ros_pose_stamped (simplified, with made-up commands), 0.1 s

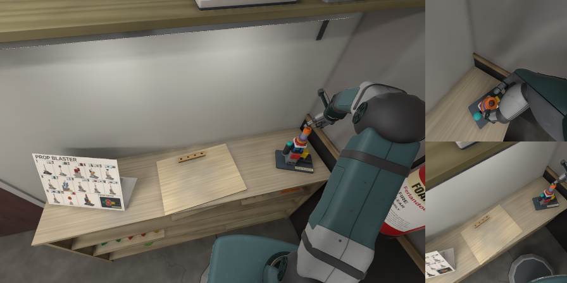R 684 -151 301, 15 48 -87, 42 -82 -38, 28, tips 15 17 124, 15 77 125, 7 43 74. Base. Head 11 51. Camera 15 187 927, 61 12 -78, 19 -98 0
pose: {position: {x: 0.6843, y: -0.1511, z: 0.3010}, orientation: {x: -0.946, y: -0.192, z: -0.125, w: 0.227}}
gripper: {position: 0.0282}
thumb: {thumb_x: 0.0151, thumb_y: 0.0168, thumb_z: 0.1242}
index: {index_x: 0.0150, index_y: 0.0770, index_z: 0.1254}
middle: {middle_x: 0.0065, middle_y: 0.0431, middle_z: 0.0739}
base: {forward: 0.0000, left: 0.0000, turn_left: 0.000}
head: {pan: 0.189, tilt: 0.895}

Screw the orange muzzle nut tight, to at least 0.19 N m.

pose: {position: {x: 0.6858, y: -0.1484, z: 0.3028}, orientation: {x: -0.905, y: -0.393, z: -0.074, w: 0.148}}
gripper: {position: 0.0279}
thumb: {thumb_x: 0.0150, thumb_y: 0.0171, thumb_z: 0.1241}
index: {index_x: 0.0151, index_y: 0.0767, index_z: 0.1254}
middle: {middle_x: 0.0066, middle_y: 0.0431, middle_z: 0.0741}
